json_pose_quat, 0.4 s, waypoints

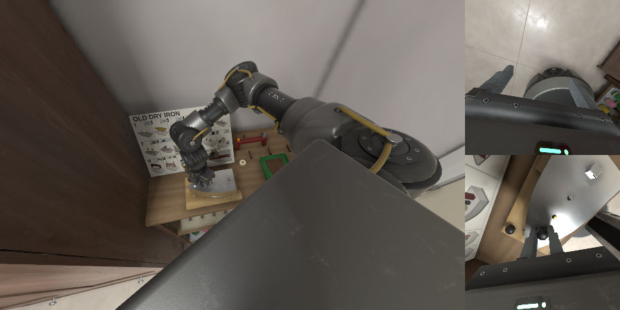R 424 -148 877, 0 0 -100, -94 -34 0, 21. L -58 452 488, 0 0 -100, 93 -36 0, 110. Base. Head -40 55. Camera 106 -47 1526, 44 -37 -82, -64 -77 0
{"right": {"position": [0.424, -0.148, 0.877], "rotation": [0.001, -0.817, 0.576, -0.002], "gripper": 0.021}, "left": {"position": [-0.058, 0.452, 0.488], "rotation": [0.001, 0.826, 0.564, 0.001], "gripper": 0.110}, "base": [0.000, 0.000, 0.000], "head": [-0.697, 0.959]}

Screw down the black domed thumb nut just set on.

{"right": {"position": [0.423, -0.147, 0.876], "rotation": [0.000, -0.751, 0.661, 0.001], "gripper": 0.016}, "left": {"position": [-0.057, 0.452, 0.488]}, "head": [-0.693, 0.959]}
